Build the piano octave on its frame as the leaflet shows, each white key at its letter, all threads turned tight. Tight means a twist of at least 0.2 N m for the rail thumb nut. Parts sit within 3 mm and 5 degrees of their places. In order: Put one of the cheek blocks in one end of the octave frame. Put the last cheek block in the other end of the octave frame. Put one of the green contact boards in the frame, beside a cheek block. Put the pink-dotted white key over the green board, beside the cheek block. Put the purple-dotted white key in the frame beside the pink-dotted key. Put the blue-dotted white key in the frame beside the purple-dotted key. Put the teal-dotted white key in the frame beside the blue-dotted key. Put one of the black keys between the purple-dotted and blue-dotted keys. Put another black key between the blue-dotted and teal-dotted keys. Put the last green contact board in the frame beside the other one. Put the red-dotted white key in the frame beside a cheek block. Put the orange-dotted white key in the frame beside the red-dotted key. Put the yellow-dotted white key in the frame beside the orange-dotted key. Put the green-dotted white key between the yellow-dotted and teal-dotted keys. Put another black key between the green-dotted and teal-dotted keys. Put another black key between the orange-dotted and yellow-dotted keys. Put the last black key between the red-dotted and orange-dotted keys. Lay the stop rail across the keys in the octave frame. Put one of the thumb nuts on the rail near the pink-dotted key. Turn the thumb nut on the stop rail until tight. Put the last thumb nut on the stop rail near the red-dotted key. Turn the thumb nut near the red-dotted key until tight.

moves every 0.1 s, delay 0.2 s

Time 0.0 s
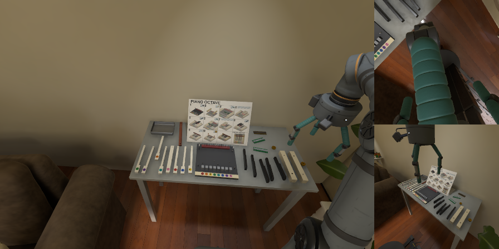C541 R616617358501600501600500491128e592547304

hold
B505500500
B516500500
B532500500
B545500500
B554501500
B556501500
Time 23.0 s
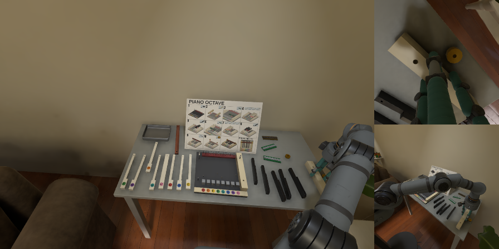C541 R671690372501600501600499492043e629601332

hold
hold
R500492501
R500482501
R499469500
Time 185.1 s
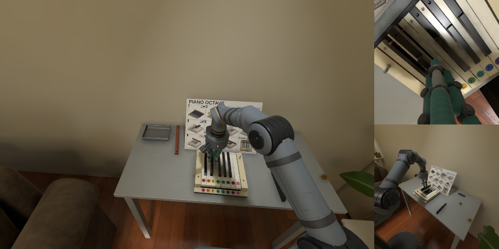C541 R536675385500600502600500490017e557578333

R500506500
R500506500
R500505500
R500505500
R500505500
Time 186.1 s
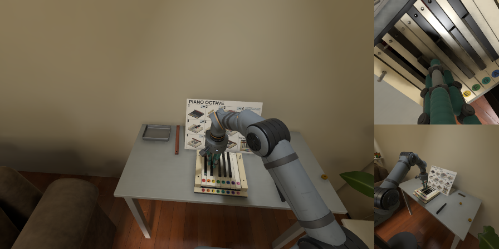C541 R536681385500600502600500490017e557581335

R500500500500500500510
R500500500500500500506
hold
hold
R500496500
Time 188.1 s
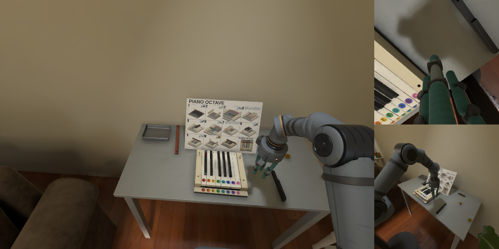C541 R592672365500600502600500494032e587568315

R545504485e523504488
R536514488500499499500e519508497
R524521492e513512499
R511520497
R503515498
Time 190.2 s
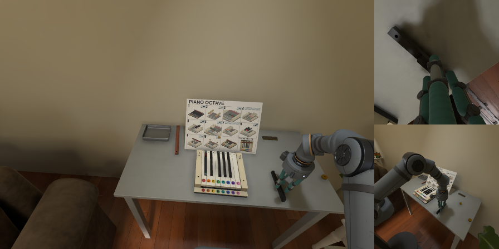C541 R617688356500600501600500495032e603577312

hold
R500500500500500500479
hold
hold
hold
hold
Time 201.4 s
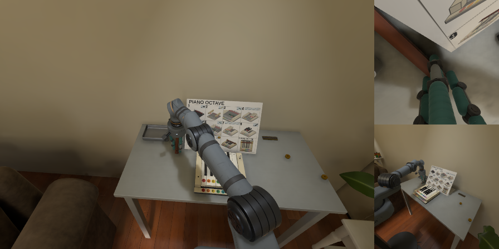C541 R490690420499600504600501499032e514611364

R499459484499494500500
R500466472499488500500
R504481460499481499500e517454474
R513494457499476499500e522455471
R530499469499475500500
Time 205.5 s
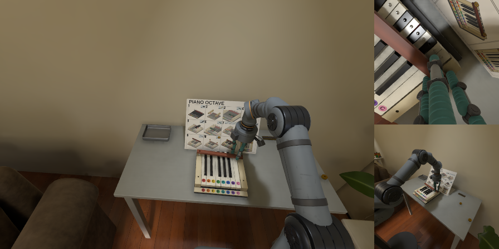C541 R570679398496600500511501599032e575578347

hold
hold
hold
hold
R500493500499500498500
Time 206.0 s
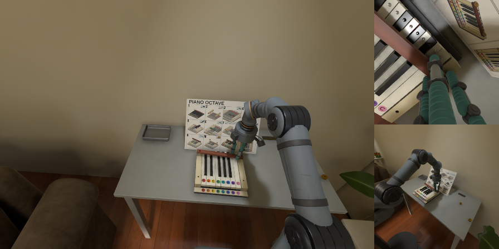C541 R570679398496600500511500599032e575577346

R500486500
R499484500500500495500
R500487500499500493500
R499493500499500494500
hold
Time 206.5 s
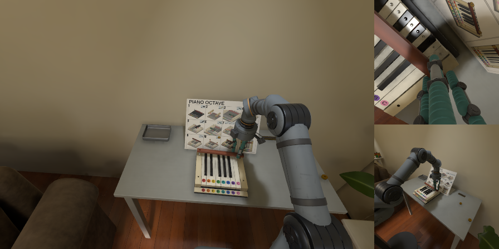C541 R570675398500600500511500599032e573575345

hold
hold
hold
R500501500
R500502499
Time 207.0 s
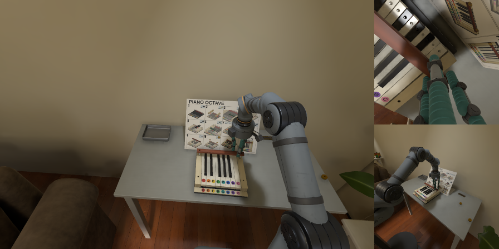C541 R570673398506600499511500599032e570574346

R500504499
R500505500
R500506500
R500506500
R500506500
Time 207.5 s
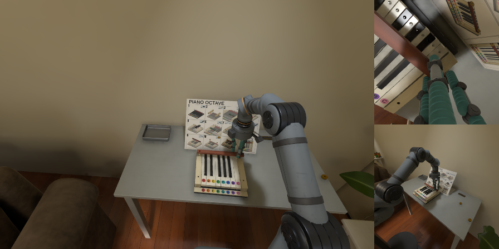C541 R570675398506600499511500599032e570575346

R499505500
R500505500
R500505500
R500506500
R500506500
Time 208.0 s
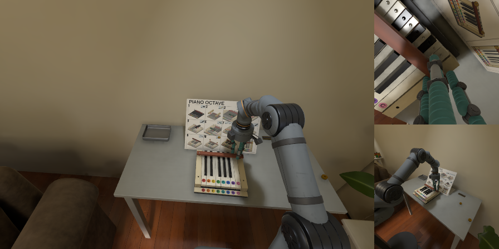C541 R570678398506600499511500599032e570576347

R500506500
R500504500
hold
hold
hold
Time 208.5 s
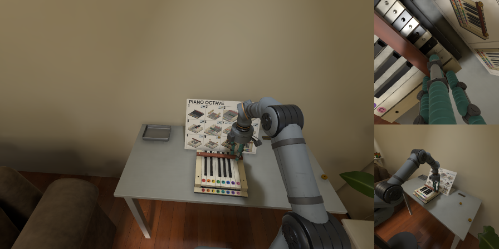C541 R570680398504600499511500599032e570578348

hold
R500502500
R500502500500499498500
R500501500
R500500500499499498500
R500501499
R500501500500500499500
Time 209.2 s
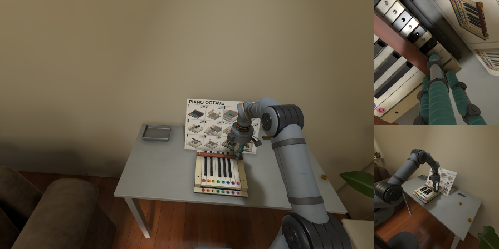C541 R570680398504600499510500599032e571578347

R500501500
R500501500500501500500
hold
R500501500500501500500
R500501500
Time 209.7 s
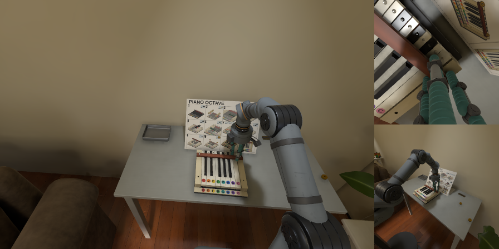C541 R570681398506600499511501599032e570578348

R500501500
R500502500500500500500
hold
hold
R500501500
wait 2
R500501500499500500510
R500501500499500500506
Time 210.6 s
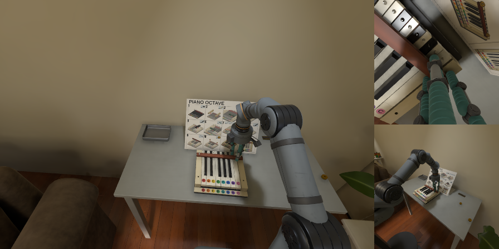C541 R570681398506600499511500599032e570578348

hold
hold
R500496500
R500487500
R504479499
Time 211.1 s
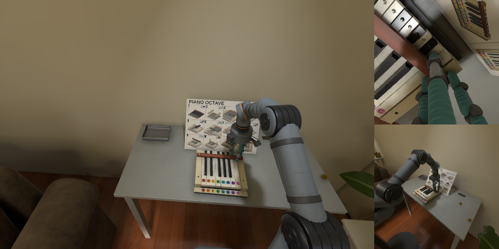C541 R570682398506600498511501599038e570578348

R514475497501501500500
R527479494501502500500
R541489491501503500500
R550498489501503500500
R552500489501503500500
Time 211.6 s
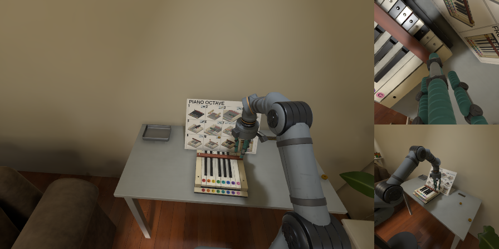C541 R576671396506600500512500599038e574572344

R551500488501504500500
R551499488501504500500
R552499488501503500500
R552500489501503500500
R552500489501504499500
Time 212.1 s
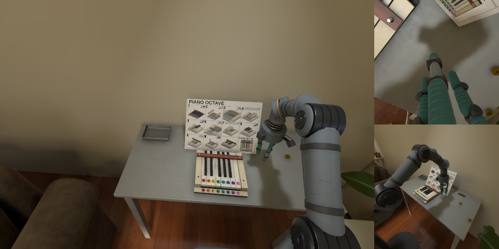C541 R604671390506600501518498598038e590570337

R551500489501504499500e528508489
R551500488501503500500
R552499488501503500500
R552499489502504499500
R551500489502504499500
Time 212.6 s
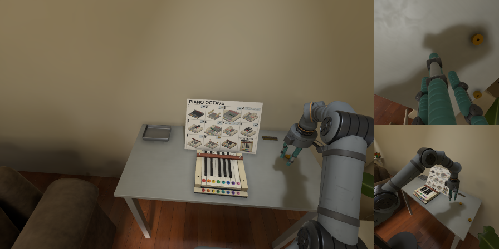C541 R632671383506600502524496597038e606574332

R552500488501503499500
R553500489501503499500
R551501490502503500500
R549504490502503500500
R543510491501503499500
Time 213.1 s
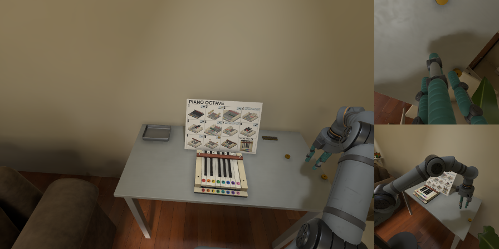C541 R661670376506600504531494595038e621581329

R531520495501502499500
R518525498
R508523500500501498500
R503516501
R501507501
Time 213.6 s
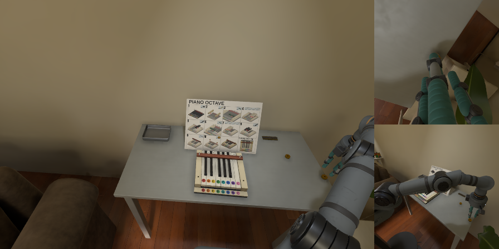C541 R680678371506600506534493594038e632599328

hold
hold
R500500500
hold
hold
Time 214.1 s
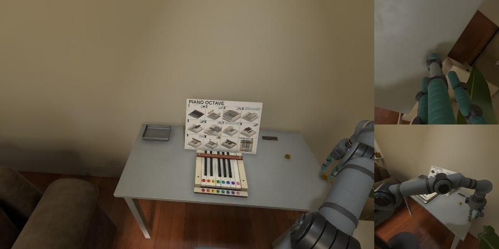C541 R681682372507600506535492593038e632601329

R500501500500501501500
R500503500501503501500
R500505500501504500500
R500506500500505500500
R500506500500505500500
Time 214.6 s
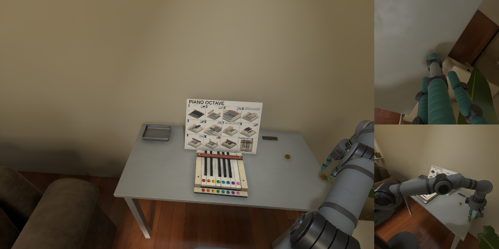C541 R681683371507600506537492593038e632601328

R500506501500505500500
R500505500500505500500
R500505499501505500500
R500506500501505500500
R500506500500505501500
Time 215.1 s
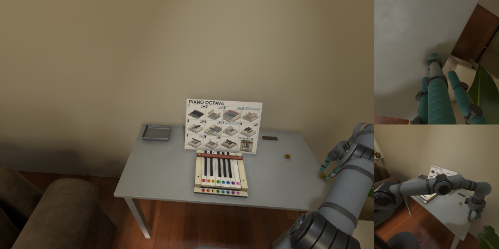C541 R681686372507600506546492589038e632603329

R500506501
R500506500
R500505499
R500505499
R500506500
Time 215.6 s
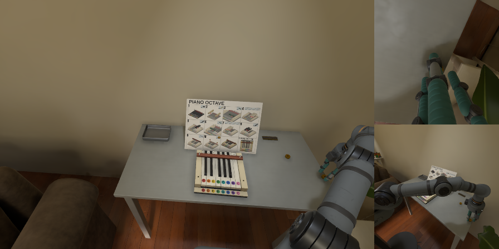C541 R681689371507600506551492585038e632605329

R500506501
R500505500
R500503500
hold
hold
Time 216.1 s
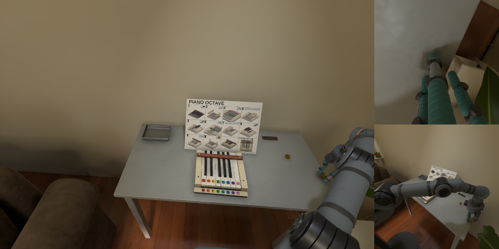C541 R681692371507600506551492585038e633606329

R500501500500500500479
hold
hold
hold
hold
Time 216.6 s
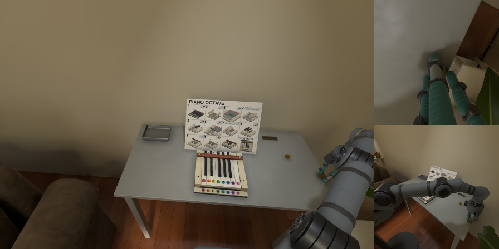C541 R681693371507600506551492585028e633607329

hold
R500500500500500500491
hold
R500499500
R500492500
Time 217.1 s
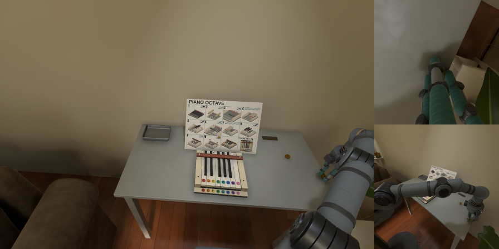C541 R681693371507600506551492585024e633607329

R500483500
R500472500
R498462500500499500500
R488459502500496500500e493467495
R474463504499493500500e487462495
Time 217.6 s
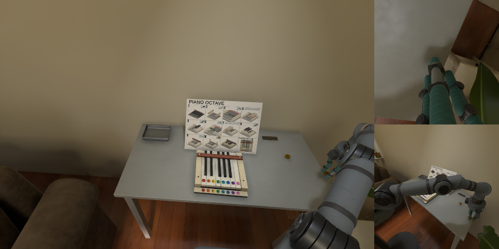C541 R681683372507600506551491586024e632602329

R462475507498489501500e480464498
R453489510498486501500
R450498511498485501500
R449500510499484501500
R450500510499484502500
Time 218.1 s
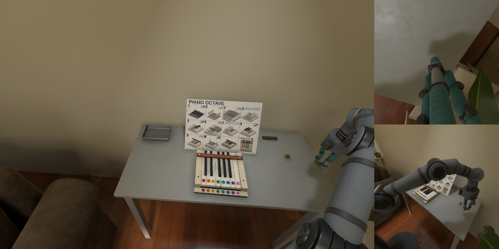C541 R663670376506600506534492594024e624583327

R449500511499485502500
R449500511498485501500
R450500511498484501500
R450500511499484501500
R450500511499485501500
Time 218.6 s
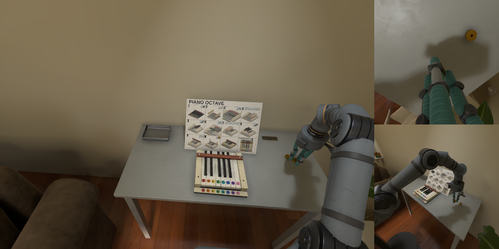C541 R635670382503600505505495600024e610574330

R450500511499485501500e476499508
R449501511498484501500
R450500510499484501500
R450500511499485501500
R450500511499485501500
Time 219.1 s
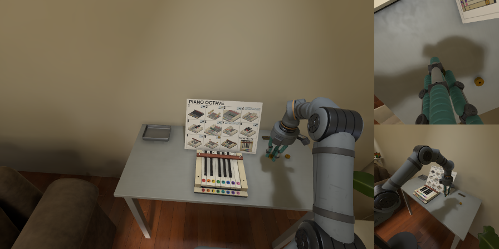C541 R608670389501600503475497597024e596571334

R450500511499485501500
R454500510499486501500
R459501509499487501500
R471504506499491501500
R484508504500495501500
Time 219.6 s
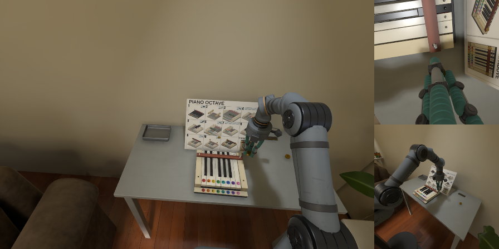C541 R581670394499600501449499586024e581570340

R494507502
R498503500
R500500500500500500500
hold
R500500500
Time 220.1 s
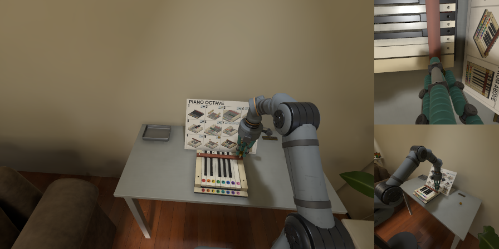C541 R575673396498600501444498583024e576572343

hold
R501500500502500500500
R502501500504500501500
R501503499
R501505499501500501500
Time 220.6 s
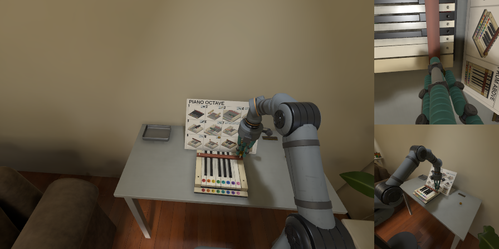C541 R575673396499600503443497582024e576572342

R500506500
R500506500
R500506500
R500506500
R500506500
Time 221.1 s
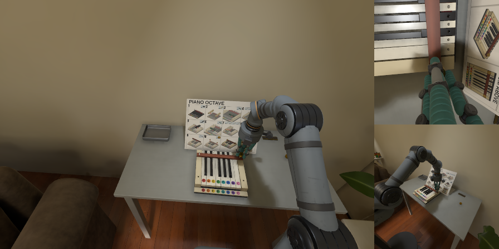C541 R575676396497600504443495582024e577572342

R500505500
R501503500
R501500500
hold
hold
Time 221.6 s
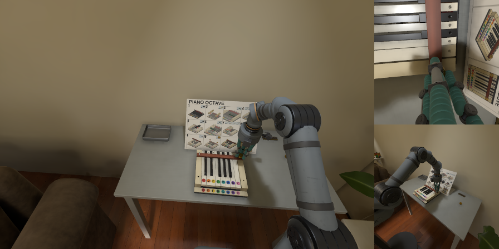C541 R575678396497600504443495582024e577574343

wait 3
R501500500501500500510
hold
R501500501500500500500
hold
R499499500499499499500
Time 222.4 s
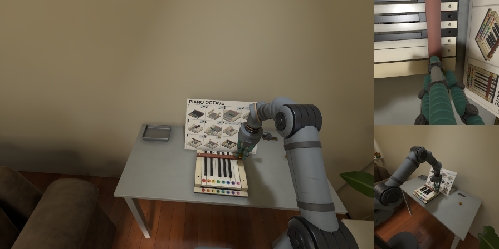C541 R575678396498600505443494582030e577573342

R499497499497498498500
R500497499496499498500
hold
R500500501500500499500
hold
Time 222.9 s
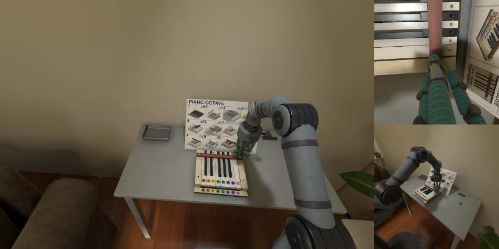C541 R575677396499600501442499582034e576574344

hold
R500500500500500500487
hold
hold
hold
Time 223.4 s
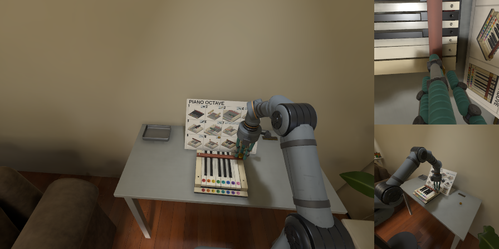C541 R575677396500600501442499582033e576574344

hold
hold
R501500499500513500500
R501500499500536500500
R501500499500552500500
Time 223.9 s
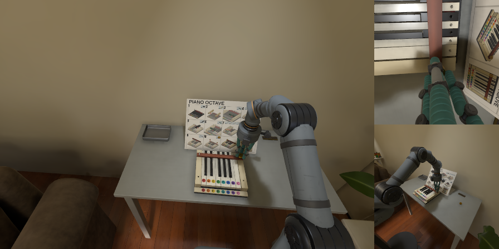C541 R575677396500600501442499582025e576574344

R501500499499557500500
R501500499499558500500
R501500499500558500500
R501500499500558500500e501501499
R501500499500558500500
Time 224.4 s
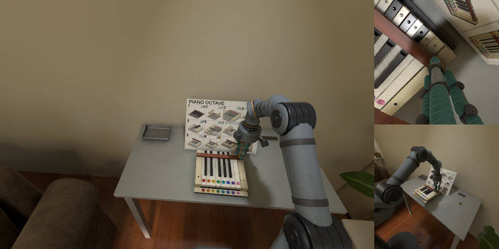C541 R575677396500600501527499596025e575573344

R501500499500558500500
R501500500500557500500
R501500500500557500500
R501500500500558500500
R500500500500558500500e501502499
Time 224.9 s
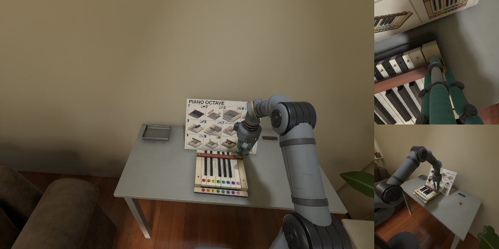C541 R575677396500600501598500520025e575573345

R500500500500557500500
R501500500500557500500
R501500500500558500500
R501500500500558500500
R501500500500557500500
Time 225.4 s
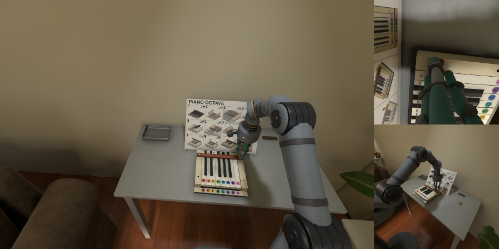C541 R575677396500600500563500422025e575573345

R501500500500557499500
R501500500500558499500e500501499
R501500500500557499500
R501500500500557500500
R501500500500558500500
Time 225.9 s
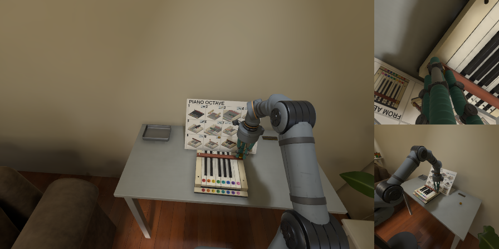C541 R575677396500600501460500408025e575573345

R501500500500558499500
R501500500500544499500
R501500500500521500500
R501500500500506500510
R501500500500500500506
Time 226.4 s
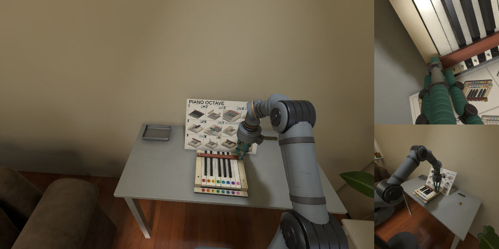C541 R575677396500600501401500485025e575572345

hold
hold
R500500500500487499500
R500500500500464499500
R499500500499448500500
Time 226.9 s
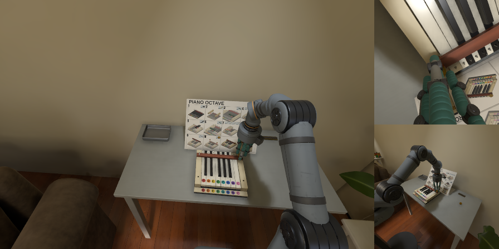C541 R575677396500600501400500490031e575572345

R499500500499443500500e501504498
R500500500500442500500
R501500499500442501500
R500500500500443501500
R499500501500443500500
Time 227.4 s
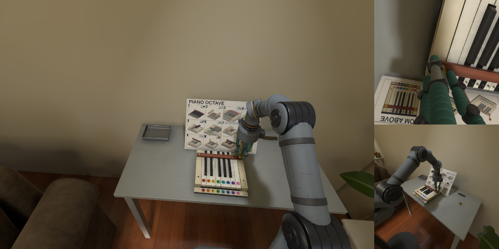C541 R575677396501600501446501416031e575573345

R499500500500442500500
R500500500500443500500
R501500500500443500500
R500500500500443500500
R500500500500443500500
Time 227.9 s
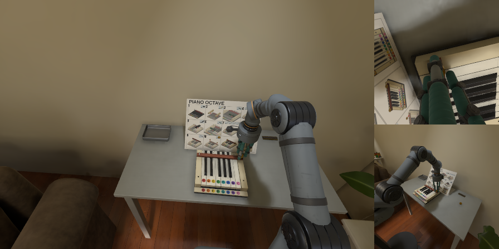C541 R575677396500600501550501413031e575573345

R500500500500442500500e502504499
R500500500499442500500
R500500499499443500500
R499501500500443500500
R500500500500443500500
